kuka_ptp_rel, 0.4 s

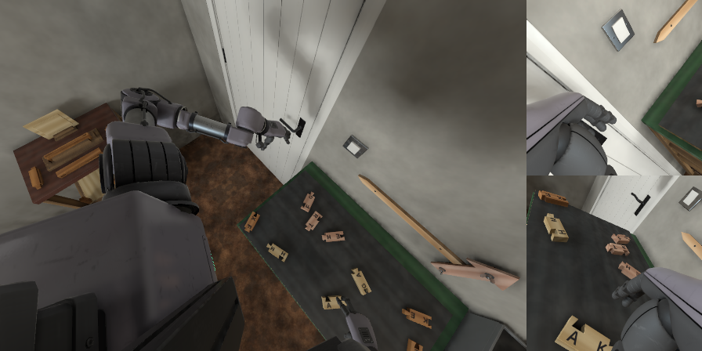R joints -4 23 94 57 -78 -73, 381 -306 998, 0 0 -100, 33 94 0, 96, tips 15 -12 123, 26 105 124, 5 106 125, -11 40 66, -27 38 59. L joints -35 63 125 22 -46 46, 377 422 1165, 0 0 -100, -100 0 0, 96, tips 15 12 123, 26 -105 124, 5 -106 125, -16 -106 122, -40 -102 103. Torso joints 753. Base. Head 69 69. Camera 180 53 1841, 13 34 -93, 94 -35 0

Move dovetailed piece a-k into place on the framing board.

R: PTP_REL {A1 0.05, A2 -0.04, A3 -0.03, A4 -0.03, A5 -0.01, A6 -0.01}
SET_base({forward 5.8, left -0.7, turn_left 2.61})
